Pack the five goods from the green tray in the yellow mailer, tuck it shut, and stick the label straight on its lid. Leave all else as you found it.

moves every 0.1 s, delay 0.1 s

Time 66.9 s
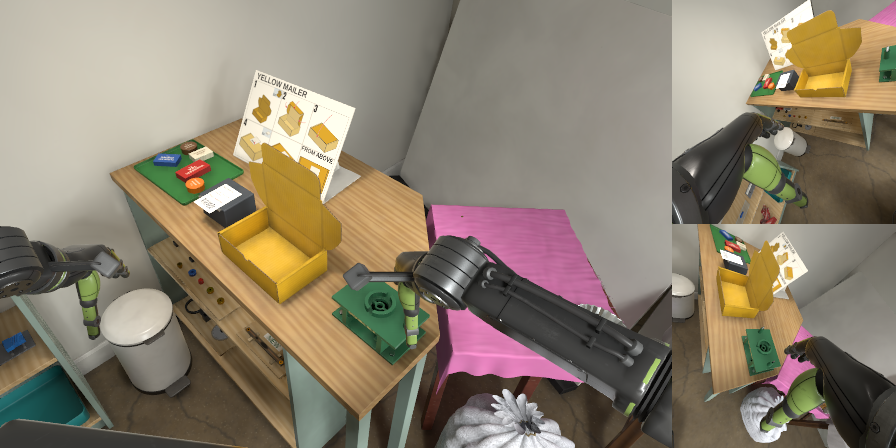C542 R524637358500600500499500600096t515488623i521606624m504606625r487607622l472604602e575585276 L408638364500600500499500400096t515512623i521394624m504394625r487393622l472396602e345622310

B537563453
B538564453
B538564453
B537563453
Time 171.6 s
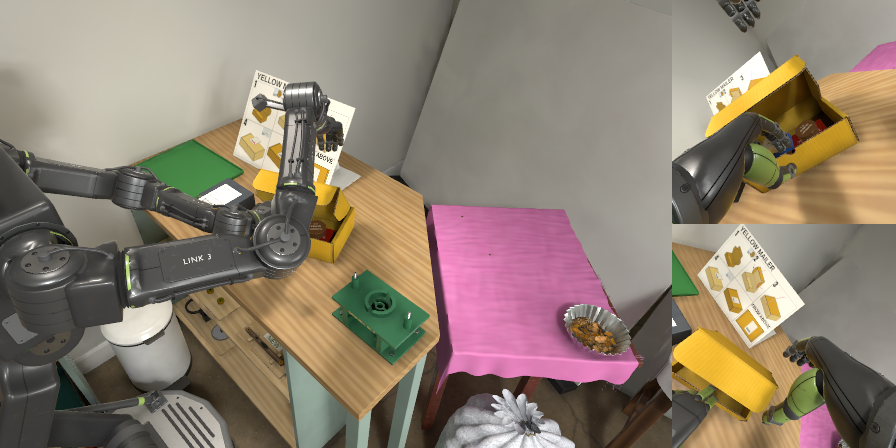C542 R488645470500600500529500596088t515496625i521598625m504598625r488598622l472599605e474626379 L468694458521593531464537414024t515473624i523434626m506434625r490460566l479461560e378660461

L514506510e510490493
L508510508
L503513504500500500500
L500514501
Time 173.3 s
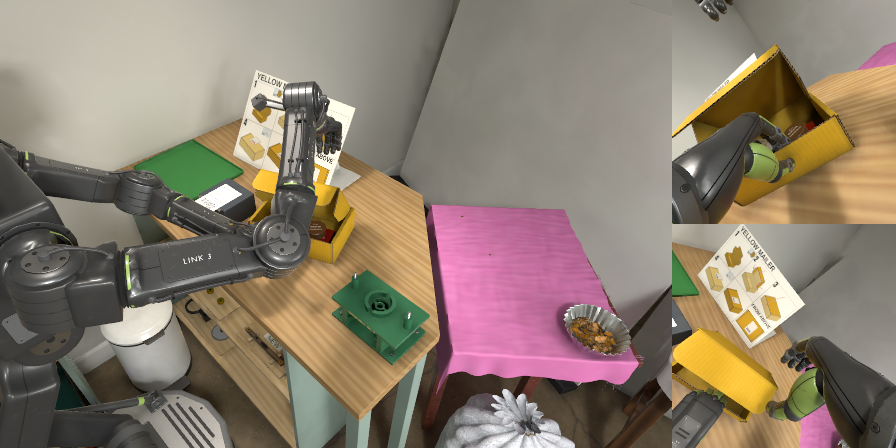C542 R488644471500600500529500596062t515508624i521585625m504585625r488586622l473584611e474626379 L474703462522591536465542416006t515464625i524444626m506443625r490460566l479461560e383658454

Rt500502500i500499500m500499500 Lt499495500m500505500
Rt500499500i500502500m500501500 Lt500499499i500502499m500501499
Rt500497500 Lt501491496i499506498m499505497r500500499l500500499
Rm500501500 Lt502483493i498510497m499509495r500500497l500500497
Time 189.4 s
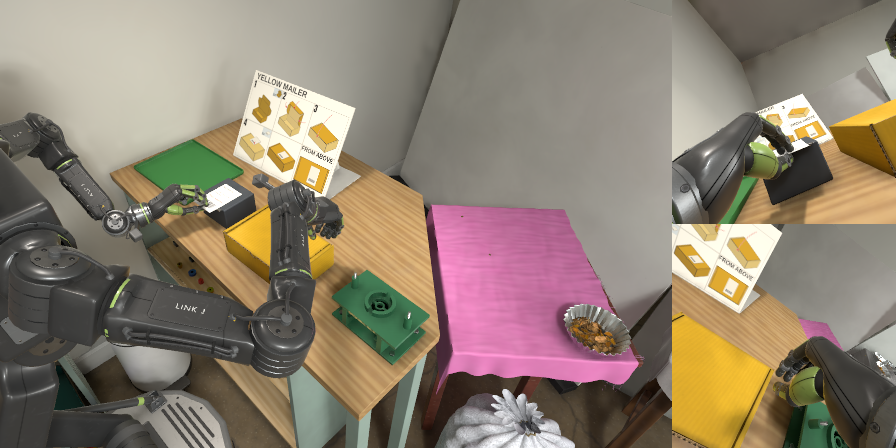C542 R488679444494599512565495576007t515536625i521558625m504558625r488558622l472560609e478637343 L405700493577555532460581457001t516457623i524444625m507438624r491459557l479459552e308645497

L499478499
L499474499i499507498m500501500r499498499
L499471499e492484503
L499469499i499505498e493483503
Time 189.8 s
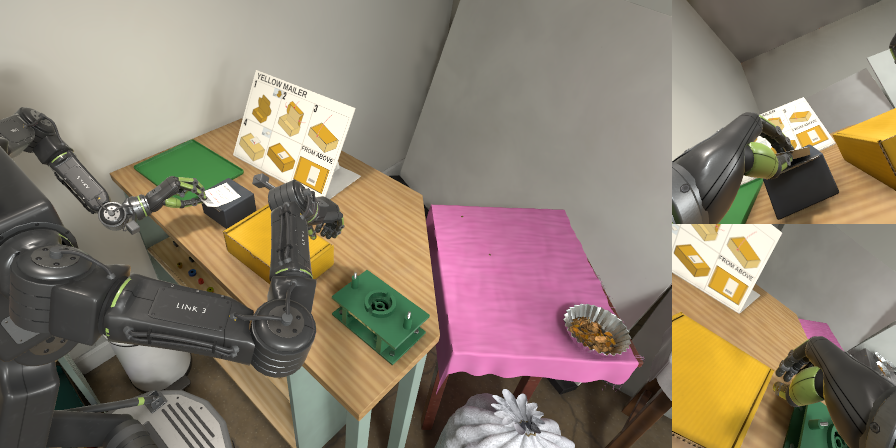C542 R488679444494599512565495576007t515536625i521558625m504558625r488558622l472560609e478637343 L405693493577556532460581457000t515455623i523445625m506441624r490458556l478458551e305641498

L500469499m499502499
L500469499
L502468498
L506468495
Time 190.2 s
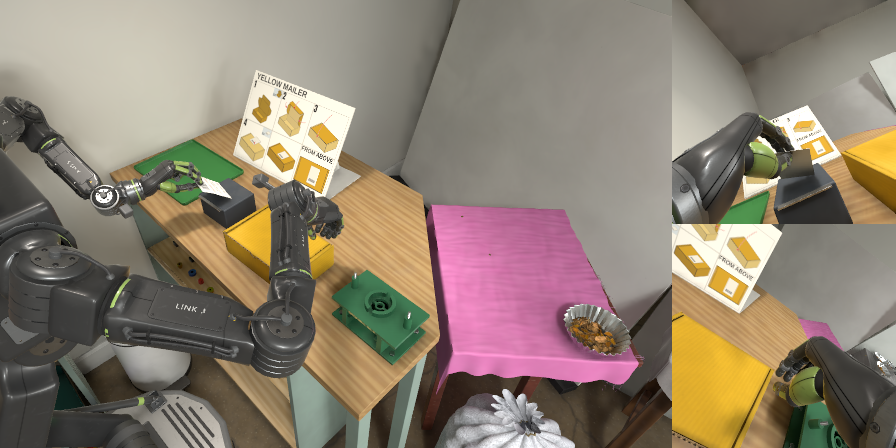C542 R488679444494599512565495576007t515536625i521558625m504558625r488558622l472560609e478638343 L405680493577556532460580457000t515455623i523446625m506441624r490457556l478458551e300634499

L515474488e515493505
L527485479e537502508
L536493473e550511506
L539496472e552514503
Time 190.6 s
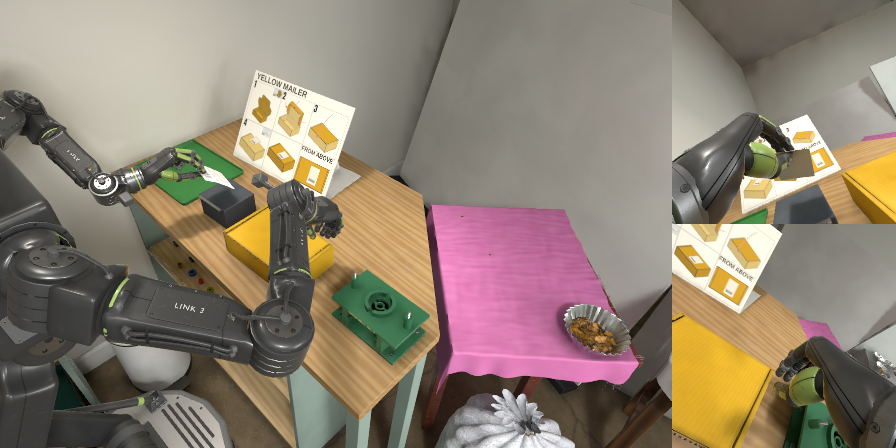C542 R488679444494599512565495576007t515536625i521558625m504558625r488558622l472560609e478637343 L412669488577555532460581457000t515455623i523446625m506441624r490457556l478458551e306632501

L538497472e553514498
L537498472500500500500e551513495
L536499472e549512491
L535501473e546512488
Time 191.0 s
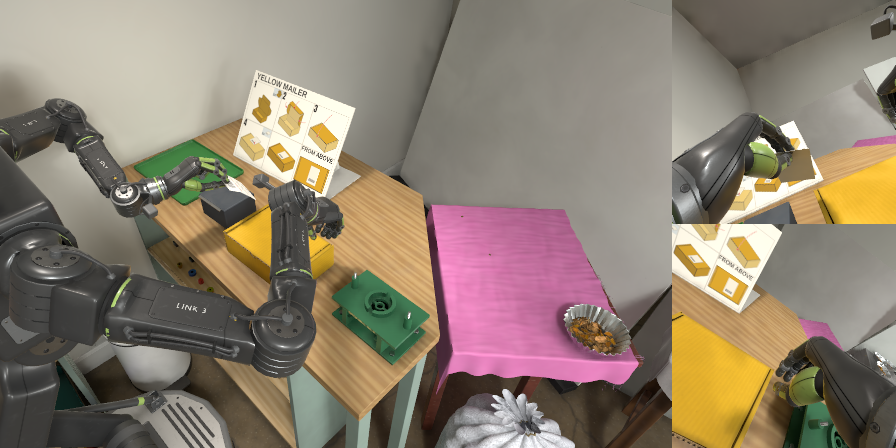C542 R488679444494599512565495576007t515536625i521558625m504558625r488558622l472560609e478637343 L430668476577556532460581457000t515455623i523446625m506441624r490457556l478458551e329638501

L535502474e543512485
L534503475e540511483
L532503476e536509482
L529503477500501500500e532508482
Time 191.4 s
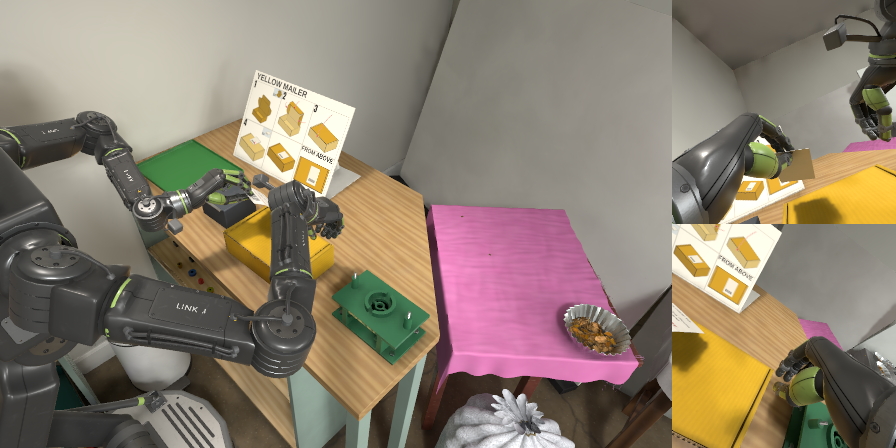C542 R488679444494599512565495576007t515536625i521558625m504558625r488558622l472560609e478637343 L446669464577555532460581457000t515455623i523446625m506441624r490457556l478458551e349643494

L521502483e522506486
L509500492e511502493
L501498498
L499499500t501495499i499506498
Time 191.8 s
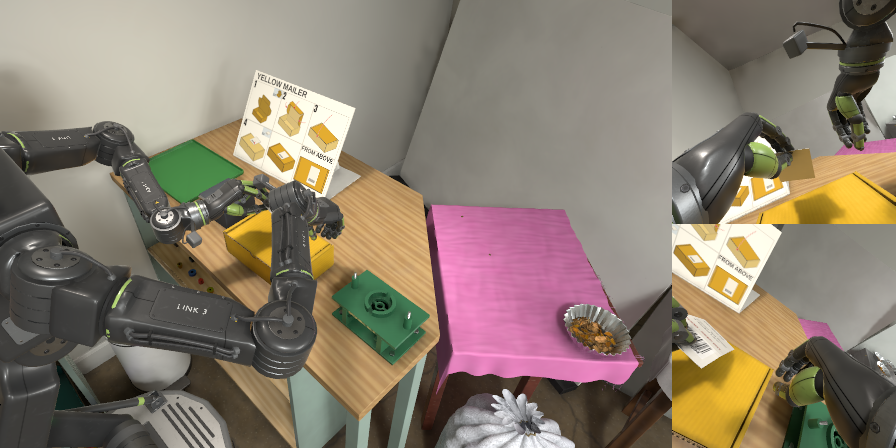C542 R489679444494599512565495576007t515536625i521558625m504558625r488558622l472560609e478637343 L456671457577556532459581457000t515455623i523446625m506441624r490457556l478458551e359646488

hold
hold
hold
hold
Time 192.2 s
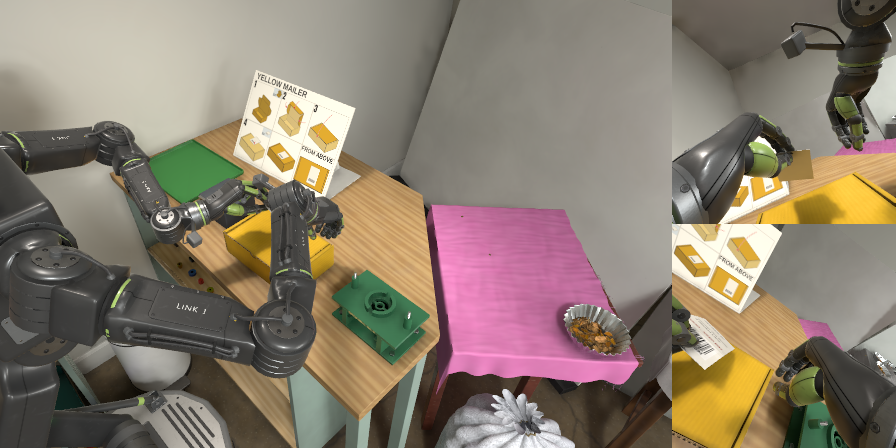C542 R488679444494599512565495576007t515536625i521558625m504558625r488558622l472560609e478637343 L456671457577556531459581457000t515456623i524446625m506441624r490457556l478458551e360646488

hold
L497499501
hold
hold
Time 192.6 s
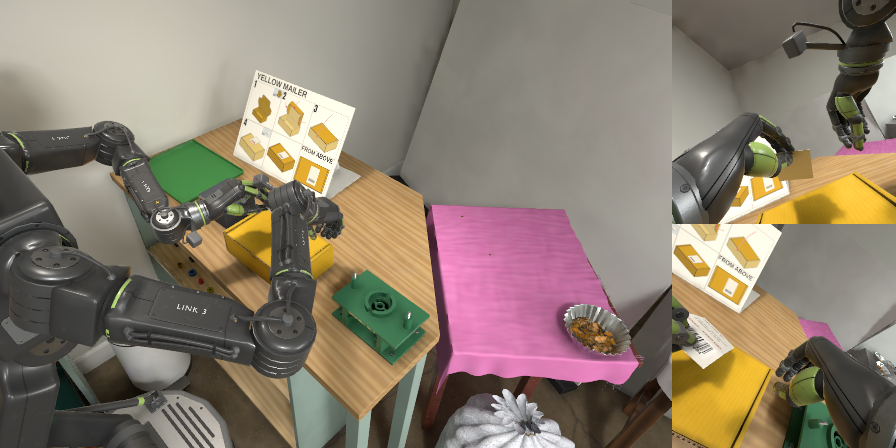C542 R488679444494599512565495576007t515536625i521558625m504558625r488558622l472560609e478637343 L456671457577556531459581457000t515456624i524446625m506441624r490457556l478458551e359646488

hold
L498505499495496496500
L498513498491493492500
L498517498489492490500
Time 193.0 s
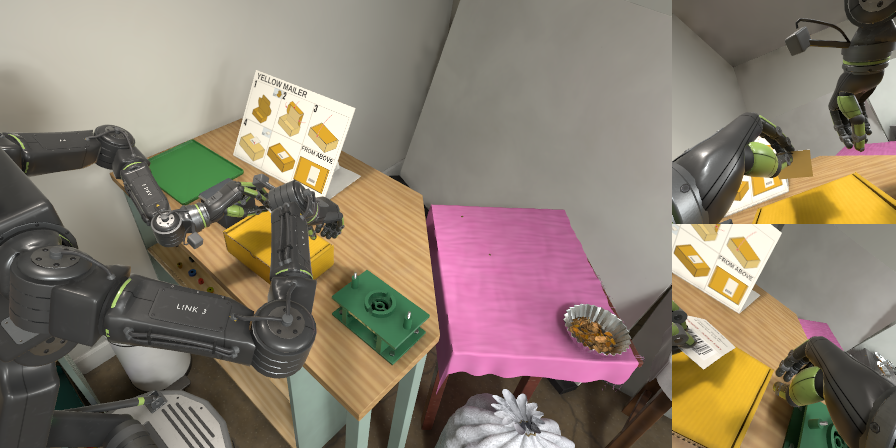C542 R488679444494599512565495576007t515536625i521558625m504558625r488558622l472560609e478637343 L456672457578554532464580452000t515456624i524446625m506441624r490457556l478458551e359648487

L498516499490492490500
L497514499494495494500e503514488
R497499502 L497513498497498498500
R489503511 L496512497
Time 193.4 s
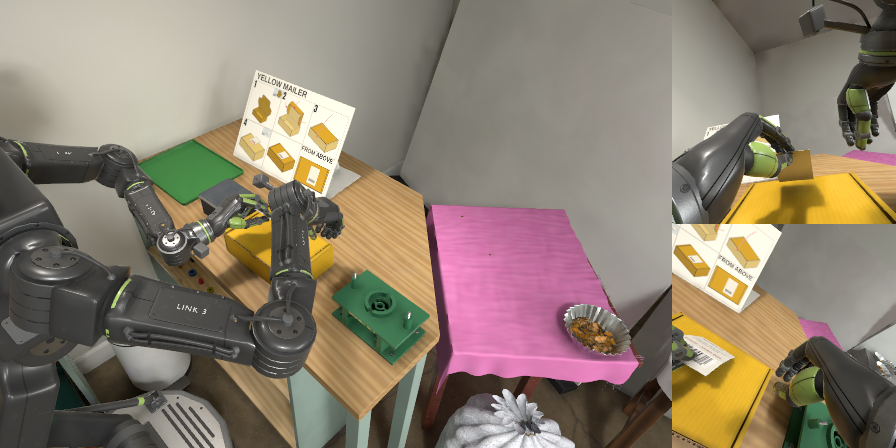C542 R488679444494599512565495576007t515536625i521558625m504558625r488558622l472560609e478637343 L455679456581549533478577440000t515456624i524446625m506441624r490457556l478458551e360657481

R481507520499500500500 L494512495
R476508525e499505529 L493511495
R475508527499500501500e497507530 L493512495
R476507527e495508531 L494512495
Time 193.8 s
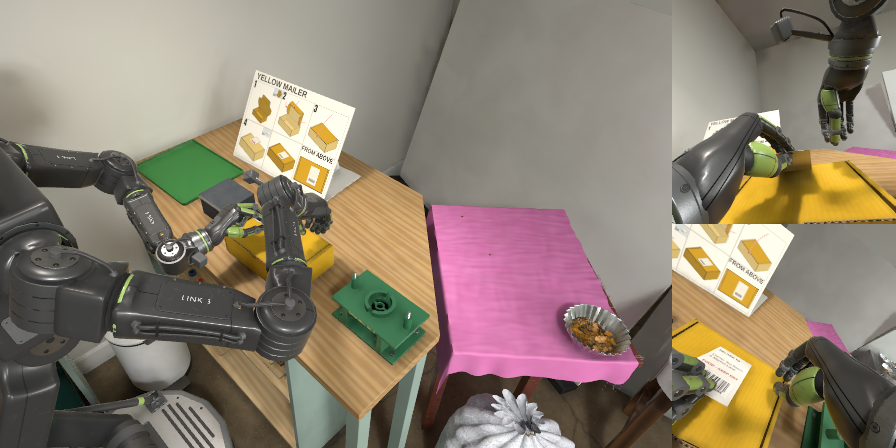C542 R480683453494599511565496576007t515536625i521558625m504558625r488558622l472560609e477639351 L453685454581549533478576439000t515456624i524446625m506441624r490457556l478458551e359661479

R476508526 L495512495
R477509524499500500500 L496513496
R478512521 L496512497
R482514516 L497507498
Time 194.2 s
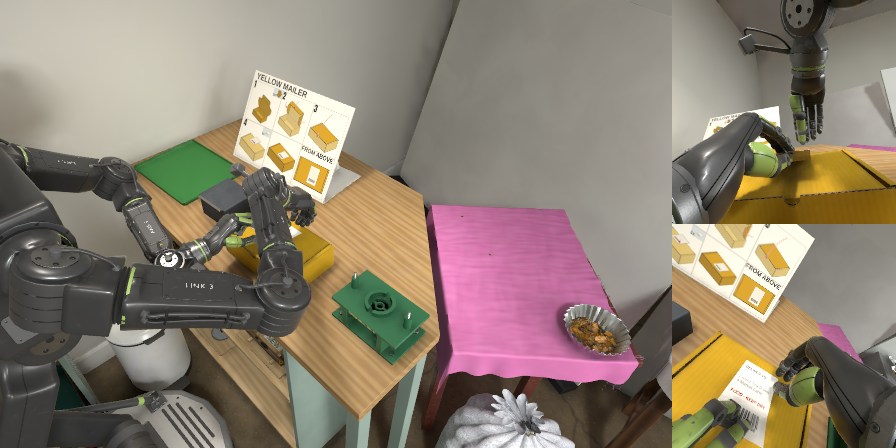C542 R470687464492599509565498576007t515536625i521558625m504558625r488558622l472560609e474643364 L452691452581549533478576439000t515456624i524446625m506441624r490457556l478458551e359664477

R486516509 L498502500
R491515504
R495513501
R497511500
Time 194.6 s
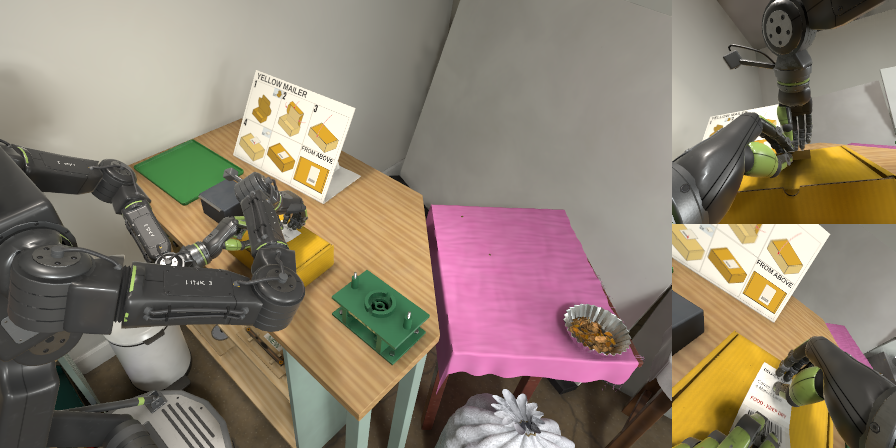C542 R466694468492599509565498576007t515536625i521558625m504558625r488558622l472560609e471648370 L452693452581549532478576439000t515456624i524446625m506441624r490457556l478458551e358665476

R498508500
R498505499
R498505499
hold
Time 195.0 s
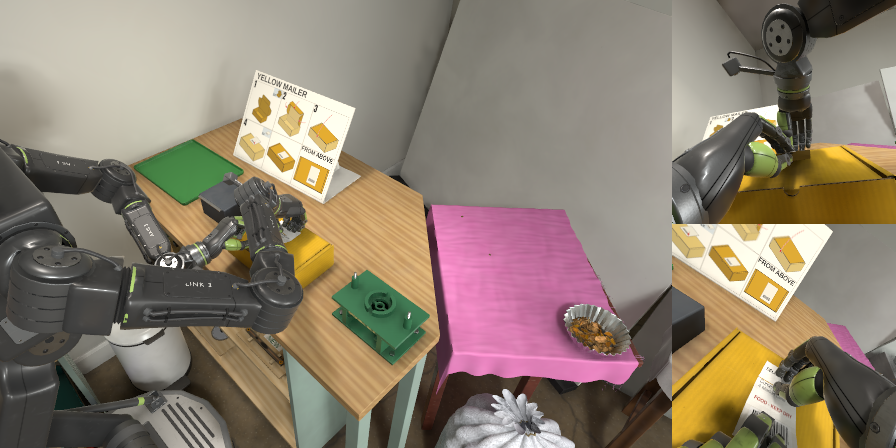C542 R465696468493599510565497576006t515536625i521558625m504556624r488558622l472560609e471649370 L452693452581549533478576439000t515456624i524447625m506441624r490457556l478458551e358665476

Lt502494498i498506498m500503500
Rm500502502
hold
Rm500503502
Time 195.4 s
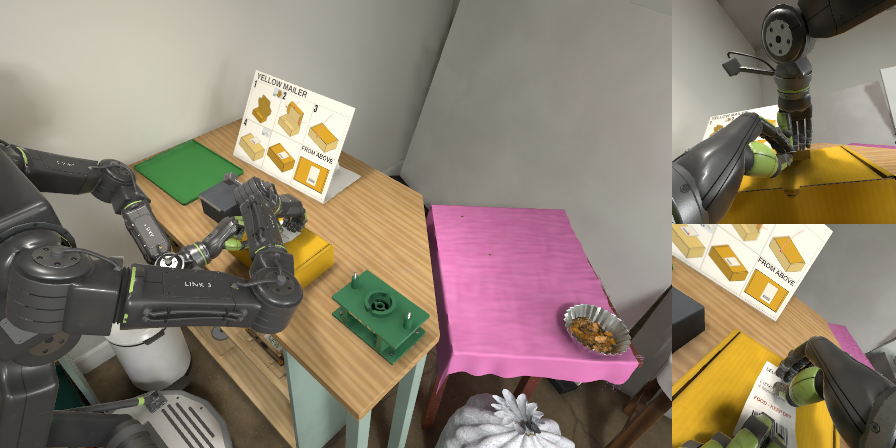C542 R465696468493599510565497576006t515536625i521558625m504556624r488558622l472560609e470649370 L452693452581549533478576439000t515456624i523447625m506442624r490457556l478458551e358665476

Lt502492497i499507497m500503498
R498506498 Lt501496499i500504499m500502499
R498508498m500504503 Lt500499500i500499500m500500501
R498509498t499501499 Lt500502500i500498500m500498500
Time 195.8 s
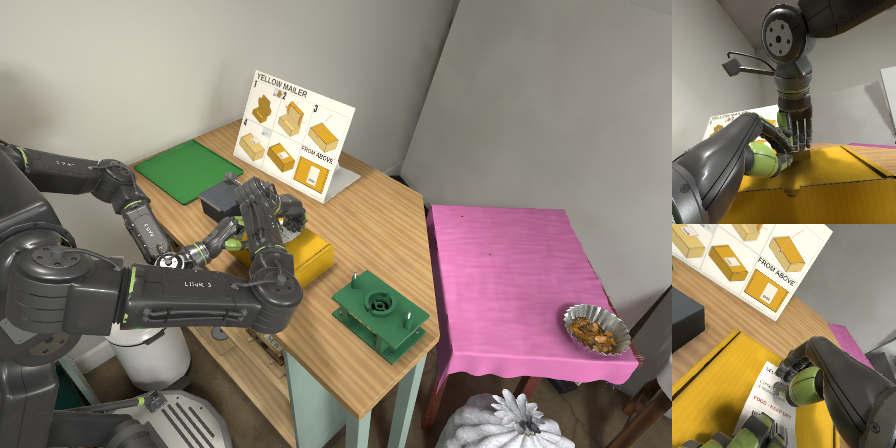C542 R465696468493599510565497576006t515536625i521558625m504556624r488558622l472560609e470649370 L451693452581549533478576439000t515457624i524447625m506442624r490457556l478458551e358665476

Lt500504500i499496500m500495500
Rm500505503 Lt500513500i500491500m500490500r500501502l500501501
R498509498 L499498500t501515500m500494500r501503503l500500503
Rm500507504r500501500 L497498498t502514500i501494500m500500501r500502506l501502505e503498500
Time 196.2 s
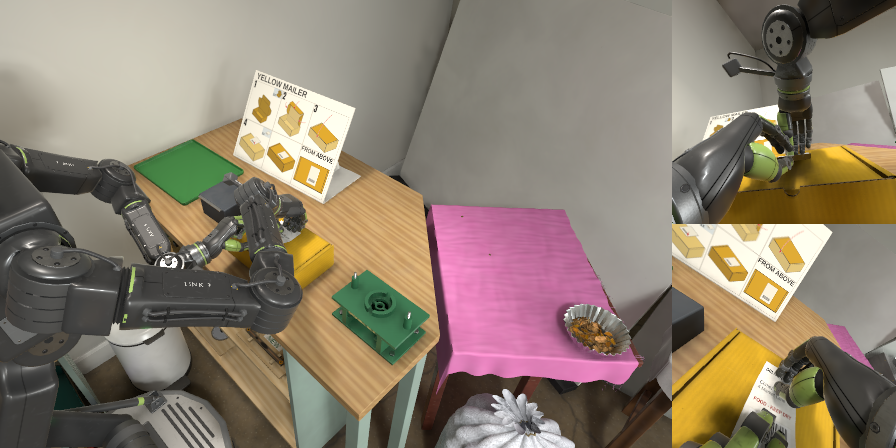C542 R466697468493599510565497576005t515537624i521558625m504555624r488557621l472560609e470649370 L451693452581549533478576439013t513465624i523440625m506434625r490458557l478459552e358665476

L494498493t503510500r500501504l500501503
Rt500500501 L490498488l501502504
Rm500509505 L486498485r500500502e491512495
R500509498499500501500m500510505 L483496484t504502500l501501503e485517494
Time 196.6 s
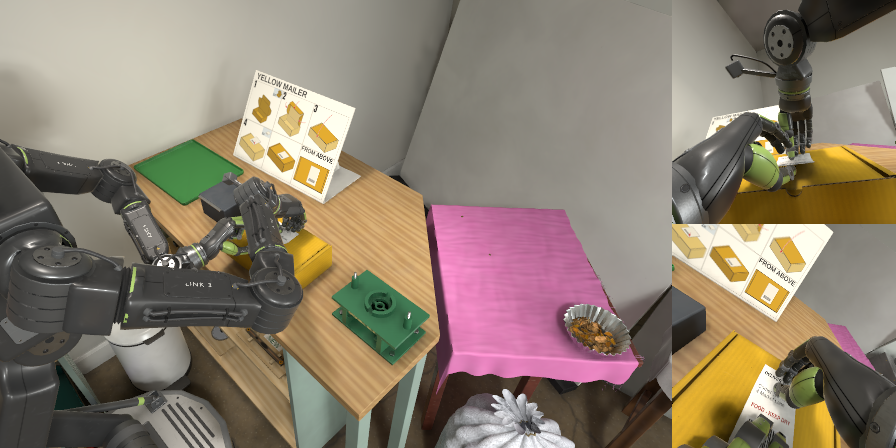C542 R465696468493599510565497576007t514534625i521557625m504555624r488558621l472560609e470649370 L449692451581549534479577440024t513475624i524436625m506436626r490460562l479461557e359665476

Rt501505499m500510504e500501499 L481494483t504501500r500500502e484516494
Rt501504499m500508504 L484493487t503499500r500500502e487512496
Rm499509504 L491496494t502498500r500500502
Rt501500500 L497499499t501497500r500500502
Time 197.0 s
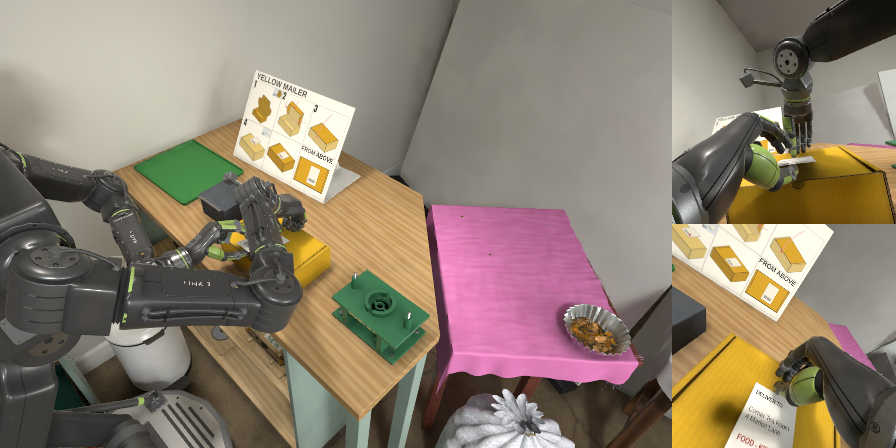C542 R465696468493599510565497576004t515537624i521557625m505555624r488558621l472560609e471649370 L443690445581549532478576439024t517475624i524436625m506436626r490460565l479461559e352671474

Rt500499500
Rm499510505 Lt499498501
Rm499511505 Lt499498501
hold
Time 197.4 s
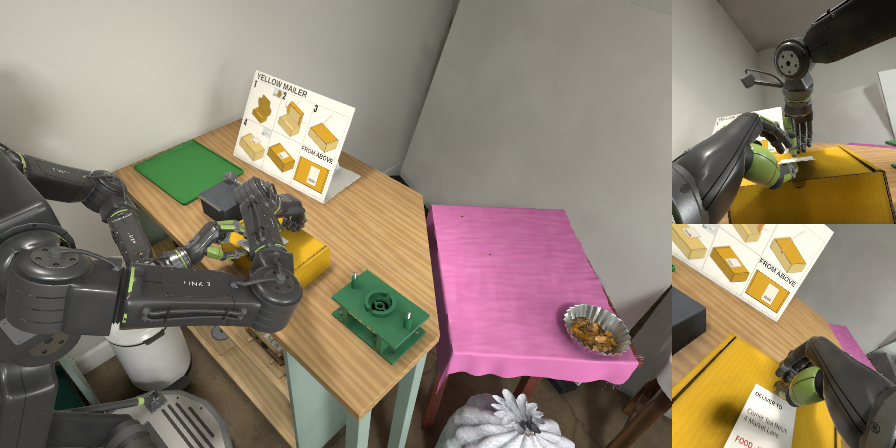C542 R465696469493599510565497576004t515537624i521557625m504555624r488558621l472560609e471649370 L443690445581549532478576439021t517472625i524436625m506436626r490460566l479461559e352672474

Rm499512506 Lt499498500
hold
Rt500498501m499513506 L501499500t499499500
Lt499499500
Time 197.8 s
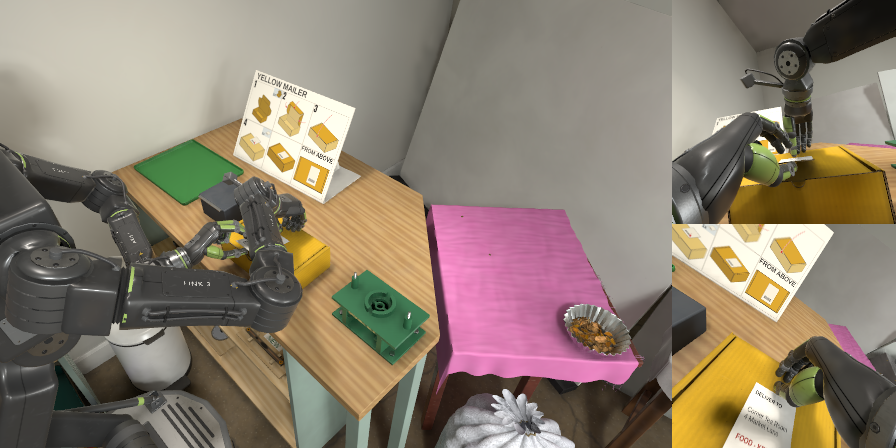C542 R465696469493599510565497576004t515537624i521557625m504555624r488558621l472560609e471649370 L443690445581549532478576439019t516470625i524436625m506436626r490460566l479461559e352672474

Rm499514506
Lt499500499
Rm499515506
hold
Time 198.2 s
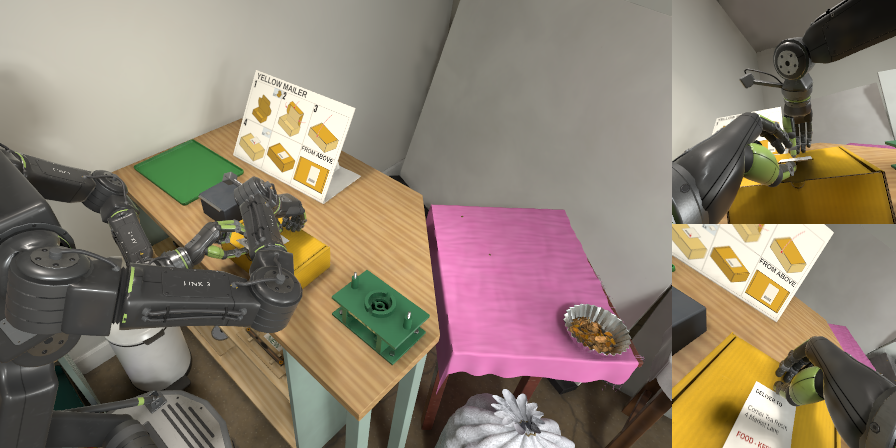C542 R465696469493599510565497576004t515537624i521557625m504556624r488558621l472560609e471649370 L443690445581549532478576439019t515470624i524436625m506436626r490460566l479461559e352672474

Rm499515507 Lt500501500
Rt500497501m499516507
R500505497t500496500 Lt500501500i500504500m500506499
R500494497 L500501500
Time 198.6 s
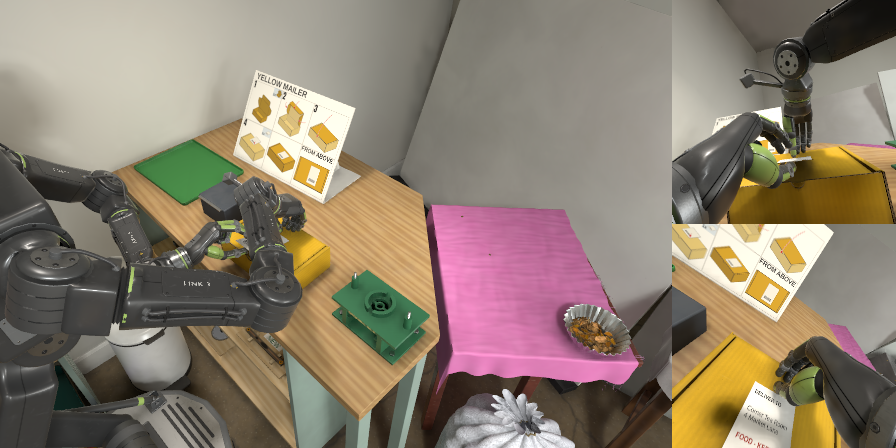C542 R465696468493599510565497576005t515537625i521557625m504556625r488558621l472560609e471649370 L443690445581549532478576439019t515470624i524436625m506436626r490460566l479461559e352672474

R503482495t500499500m500516506 Li500504500m500505500
R507473490t500502500m500511504 L499500499i500504500m500504500
R511471483501500500500m500493498 L498500498i500504500m500504500
R517478474501500499500m500488496e511486473 Li500504500m500505500
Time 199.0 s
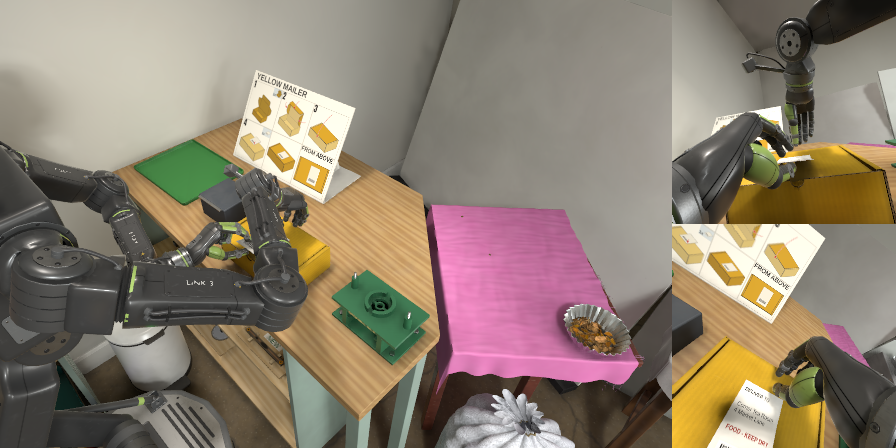C542 R467688465492599509565498576015t515535625i521557625m504573632r488558621l472560609e473646368 L443691445581549532478576439013t514471624i524442625m506444625r490460566l479461559e352672473

R521487469501499499500m500489496e510488466 L498500499i500505500m500504500
R523491467m501493496e507491464 L499500500i500505500m500504500
R523491468501500500500e505491464 L500501500m501500500
R521492470501500499500 Lt501495499i499500499m500501499r500500499
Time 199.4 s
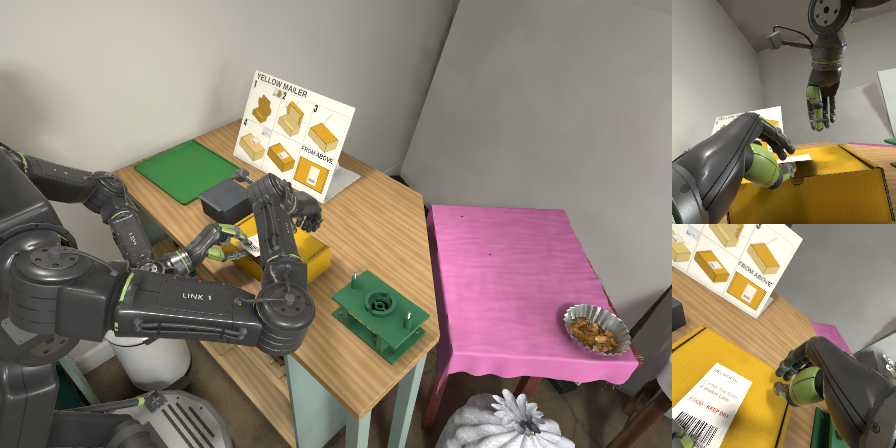C542 R477683452493599511564496576007t515536625i521557625m504558626r488558621l472560609e477641354 L443692445581549532478576439008t515471624i524447625m506449625r490460566l479461559e352672473

R517493476 L499498501t501491498i499501498m500502498r500500497l500499498
R508495487 L500492503t501489498i499502499m499504498l501500497
R501498497 L502487505t501493499r500500497l501500497
L503485505r500500497l501500497
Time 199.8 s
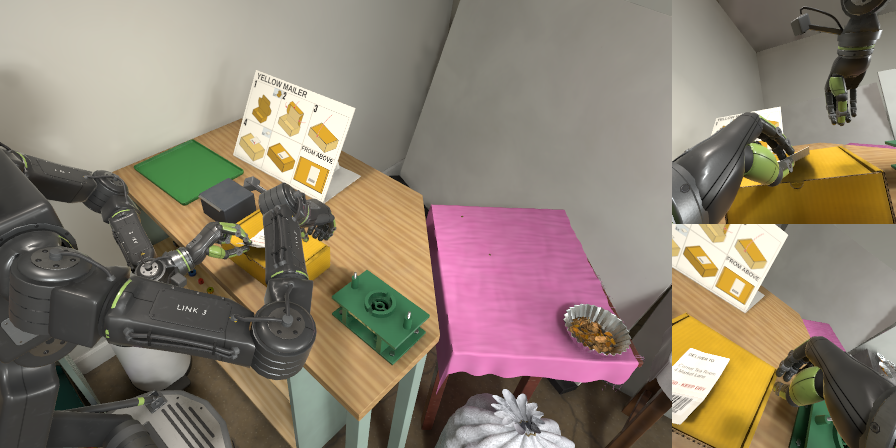C542 R484680444494599512564495577006t515536625i521557625m504558625r488558621l472560609e478638343 L444690445581549532478576439000t516463623i523449624m506450624r490460563l479461557e352672474

L503485505t500496499i499503499m500503499r500500497
L503484504t500495499i499504499r500500497l500500498e505492505
L503485504m500503499r500500497l500500498e505491505
L503485504t500494498m500504499l500499498e504493504
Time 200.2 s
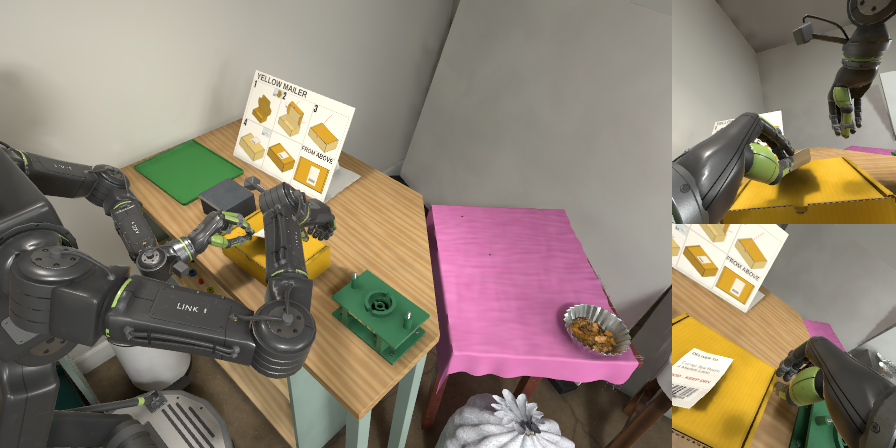C542 R484680444494599512564495576006t515536625i521557625m504558625r488558621l472560609e478638343 L446683448581549532478576439000t515463623i523450625m506451624r490460560l479461554e353669476

L503485505t500493498i500504499r500499498e503493504
L505486506i500505499l500499499e504493504
L507486507t500492497i499505498m500504498l500499499
L509488508t500491497m500505498r499499499
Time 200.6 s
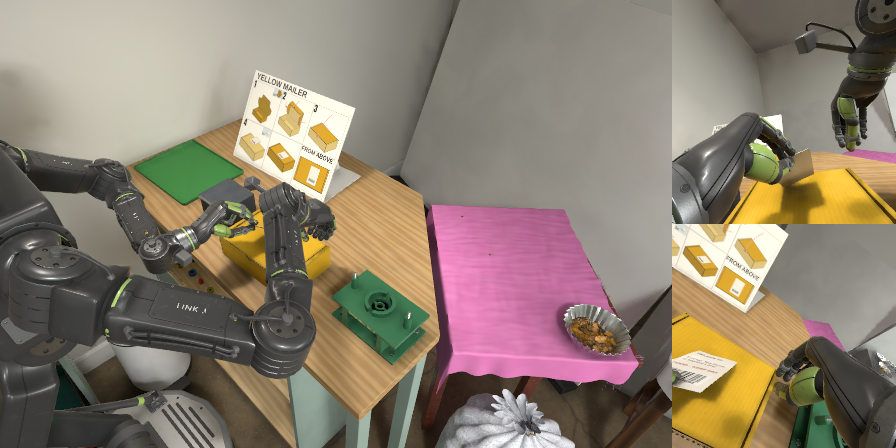C542 R484680444494599512564495576006t515536625i521557625m504558625r488558621l472560609e478638343 L449677450581549533478576439000t515463623i524451625m506452624r490460557l479460552e354666478

L511489509l500499499
L512492509r500499499
L511494508r500498499
L506497505500500499500
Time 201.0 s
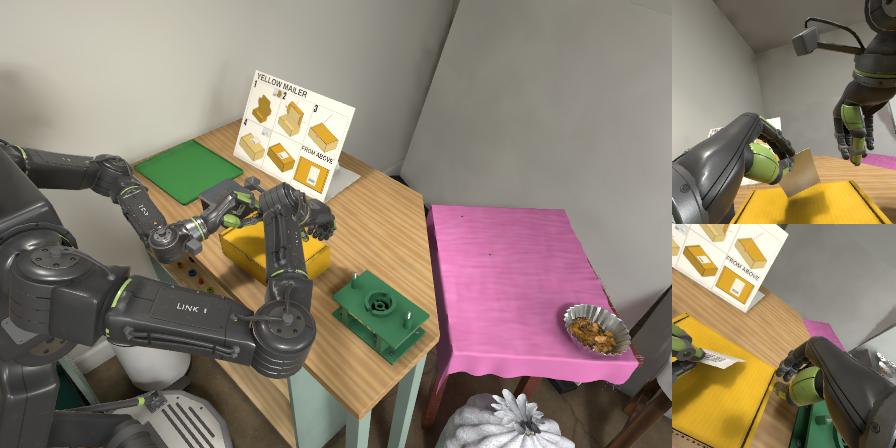C542 R484680444494599512564495576006t515536625i521557625m504558625r488558621l472560609e478638343 L454674454581549533478576439000t515463623i523451625m507452625r490458556l478458551e356663479

hold
L499499500
hold
hold
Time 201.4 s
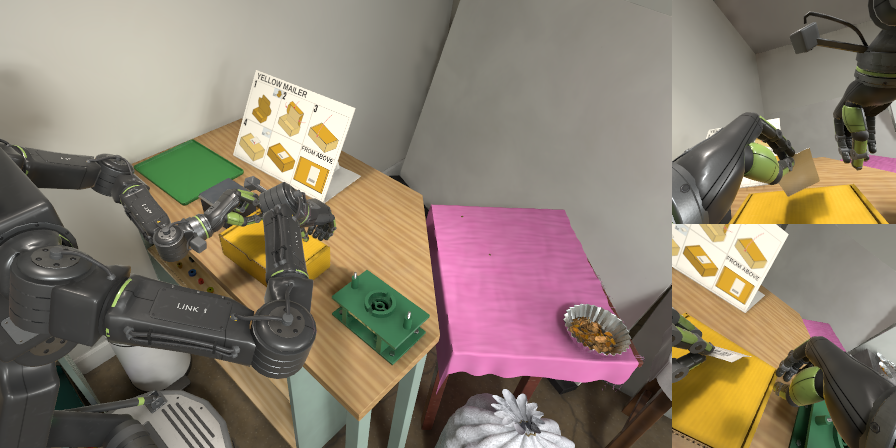C542 R484680444494599512564495576006t515536625i521557625m504558625r488558621l472560609e478638343 L455673455581549533478576439000t515463623i523451625m507452625r490457556l478458551e357663479

hold
hold
L498499500
L497498500
hold
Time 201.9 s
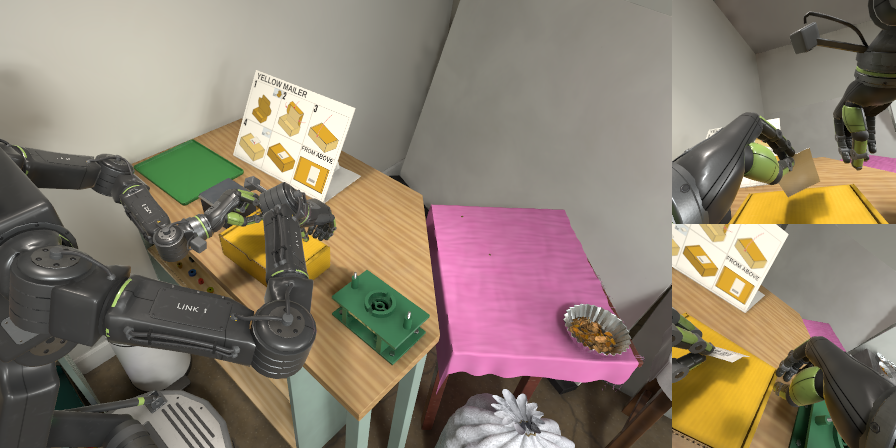C542 R484680444494599512564495576006t515536625i521557625m504558625r488558621l472560609e478638343 L455673455581549533478576439000t515463623i523451625m507452625r490457556l478458551e357663479

hold
L500499502504504505500e500490508
L502499503507508509500
L502500504508510511500
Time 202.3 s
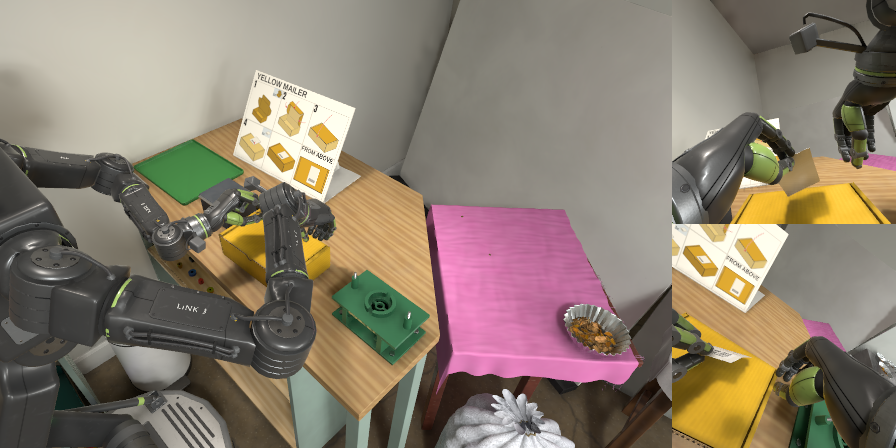C542 R484680444494599512564495576006t515536625i521557625m504558625r488558621l472560609e478638343 L455673455580551532475577441000t515463623i523451625m507452625r490457556l478458551e357661481

L502501503507510511500
L500504501505507507500
L498507498503504503500t501491497i499504499m499505497e499494504
L495509495501502501500
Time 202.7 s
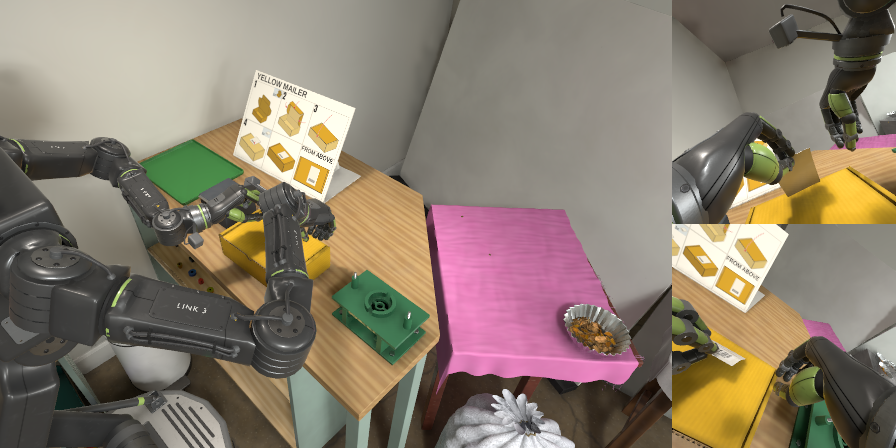C542 R484680444494599512564495576006t515536625i521557625m504558625r488558621l472560609e478638343 L456675456576559527456577454000t515463623i523451625m507452625r490457556l478458551e354655486

R498500501500499500500 L492509493
R492503510498493501500 L491512492
R485506520497487502500 L491511493500500500500
R482507524496484502500 L492512493
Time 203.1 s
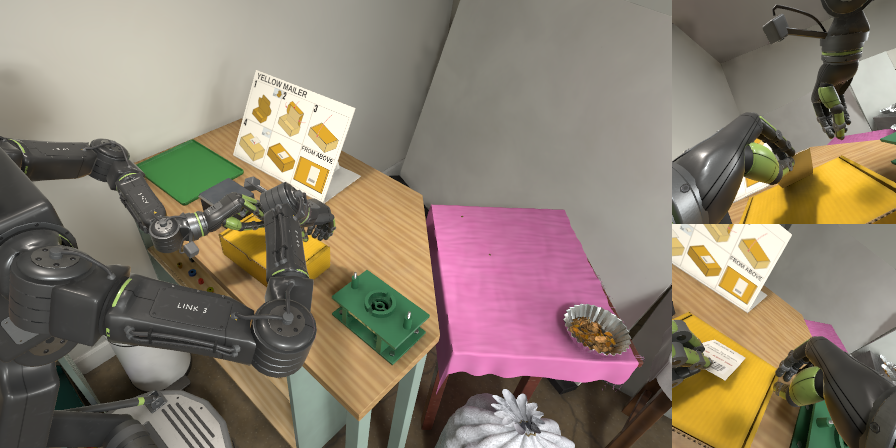C542 R483681445493599510561496579006t515536625i521557625m504558625r488558621l472560609e478638345 L454680453576560526455577456000t516463623i523451625m506453624r490457556l478458551e354657485

R482508524496483501500 L493512494
R482507525496483501500 L494513494
R482508524496484502500 L494513495e500505496
R482511522496486502500 L494514496e501505496
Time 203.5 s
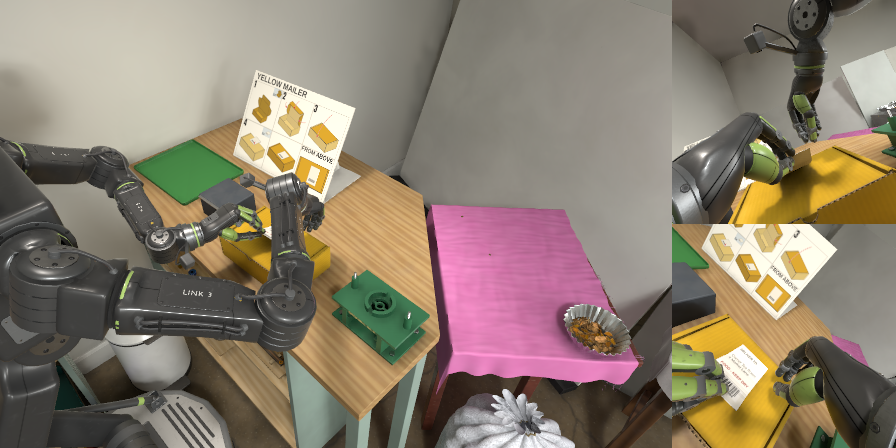C542 R475685456488599501539503592006t515536625i521557625m504558625r488558621l472560609e477639357 L452686451576560526455577456000t516463623i523451625m506453624r490457556l478458551e352661483

R483514519497488501500 L495514496e500506496
R486516513498493501500 L496515497
R490516508 L497513497
R494514503501499500500 L497508498
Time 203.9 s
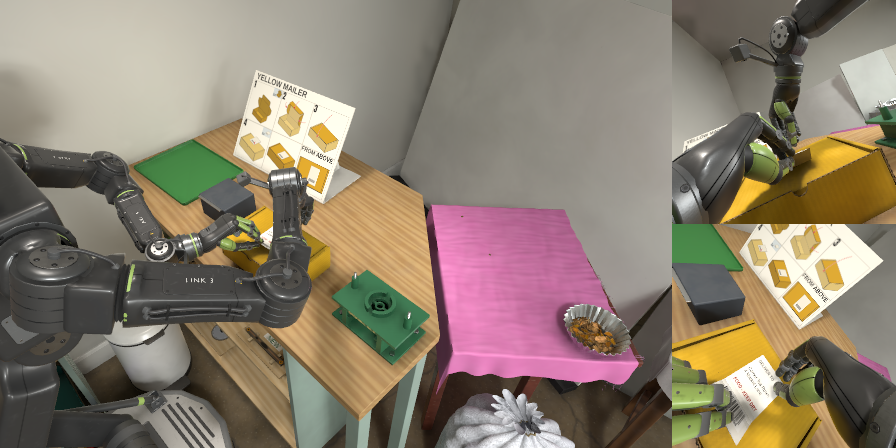C542 R468692464486599494522509597006t515536625i521557625m504558625r488558621l472560609e474642367 L450693449576560526455577456000t516463623i523451625m506452624r490457556l478458551e352663481

R496510499
R494506495
R491503491
R490503489m499502502
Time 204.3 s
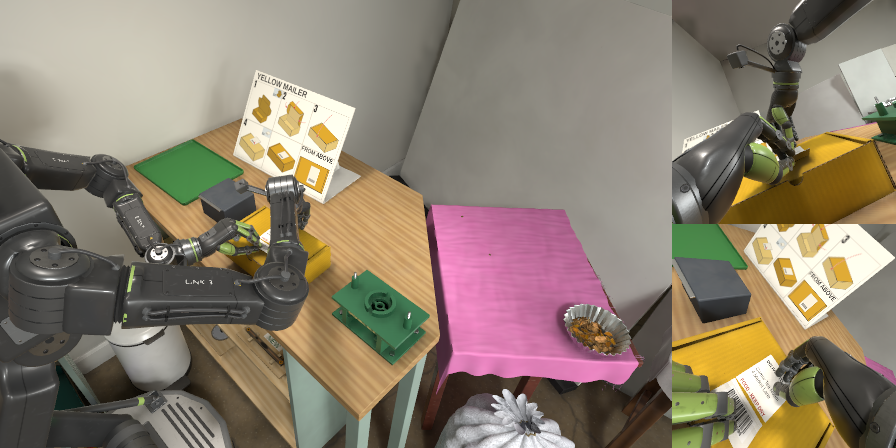C542 R466696464486599495521508597006t515536625i521557625m504556624r488558621l472560609e473644368 L449695448576560526455577456000t516463623i523451625m507452625r490457556l478458551e352665481

R490503489
R489503489e502499493
R490503489m500503502
R493503492
